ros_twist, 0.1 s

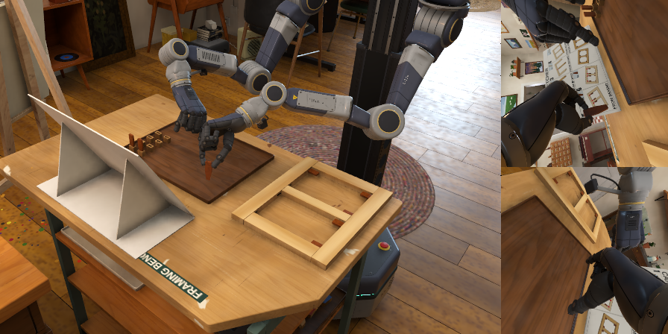R 564 -258 101, 30 -3 -95, 9 100 0, 67, tips 15 -9 124, 15 101 125, 6 43 74, -10 40 66, -21 39 59. L 655 -94 128, 75 28 -60, -38 92 -4, 5, tips 15 -32 124, 16 -60 125, 6 -45 63, -10 -42 56, -22 -42 51. Base. Camera 1357 579 778, -65 -50 -56, -63 78 3

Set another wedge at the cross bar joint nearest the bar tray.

right_twist: {linear: {x: -0.063, y: 0.100, z: -0.001}, angular: {x: 0.04, y: 0.11, z: 0.07}}
right_gripper: {position: 0.067}
right_thumb: {thumb_x: 0.000, thumb_y: 0.000, thumb_z: 0.000}
right_index: {index_x: 0.000, index_y: 0.000, index_z: 0.000}
right_middle: {middle_x: 0.000, middle_y: 0.000, middle_z: 0.000}
right_ring: {ring_x: 0.000, ring_y: 0.000, ring_z: 0.000}
right_little: {little_x: 0.000, little_y: 0.000, little_z: 0.000}
left_twist: {linear: {x: -0.121, y: 0.106, z: -0.032}, angular: {x: -0.90, y: 0.34, z: 0.71}}
left_gripper: {position: 0.000}
left_thumb: {thumb_x: 0.000, thumb_y: 0.000, thumb_z: 0.000}
left_index: {index_x: 0.000, index_y: 0.000, index_z: 0.000}
left_middle: {middle_x: 0.000, middle_y: 0.000, middle_z: 0.000}
left_ring: {ring_x: 0.000, ring_y: 0.000, ring_z: 0.000}
left_little: {little_x: 0.000, little_y: 0.000, little_z: 0.000}
cmd_vel: {linear: {x: 0.000, y: 0.000}, angular: {z: 0.00}}
